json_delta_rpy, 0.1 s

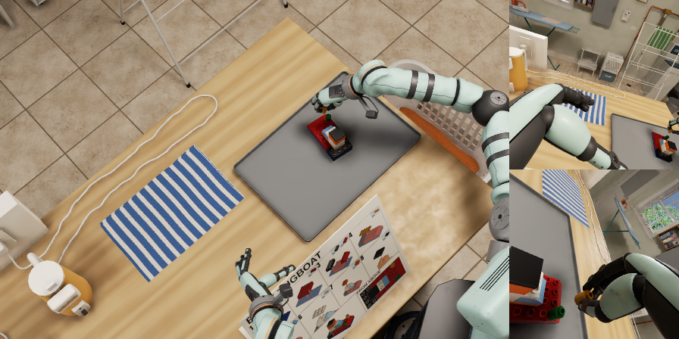R 584 -470 95, 17 -8 -98, 93 34 13, 7, tips 13 30 104, 20 51 105, 5 48 105. L 547 43 362, -15 -84 -53, -98 5 19, 81, tips 13 10 103, 18 -89 104, 3 -90 105. Base. Camera 355 364 1701, 20 -35 -92, -94 -34 -8

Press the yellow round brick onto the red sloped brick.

{"right": {"position": {"x": 5.5, "y": 9.9, "z": -2.7}, "rotation": {"roll": 1.3, "pitch": 3.3, "yaw": 1.0}, "grip": 0.00}}
